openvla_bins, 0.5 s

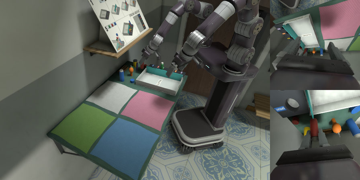R 53 -220 1228, -44 53 73, -46 57 -69, 26. L 225 -106 891, -21 52 83, -80 40 -45, 94. Base. Camera 704, -1 -77 -64

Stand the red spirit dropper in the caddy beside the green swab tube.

164 112 136 128 128 128 61 128 128 128 128 128 128 255 128 128 128
